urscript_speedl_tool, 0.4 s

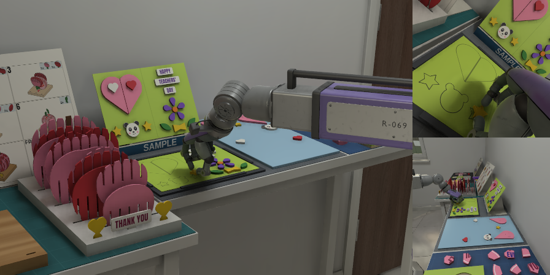R -10 594 1469, 0 100 0, -56 0 83, 2, tips 17 31 104, 18 64 105, 7 33 70, -8 29 65, -17 31 57. Base. Camera 601, 1 33 95, 100 -2 0

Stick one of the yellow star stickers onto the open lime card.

speedl(in_tool([-0.001, -0.002, 0.023, 0.00, 0.00, 0.00]), a=5)
rq_move(255)
set_thumb([0.000, 0.000, 0.000])
set_index([0.000, 0.000, 0.000])
set_middle([0.000, 0.000, 0.000])
set_ring([0.000, 0.000, 0.000])
set_little([0.000, 0.000, 0.000])
set_base([0.000, 0.000, 0.000])
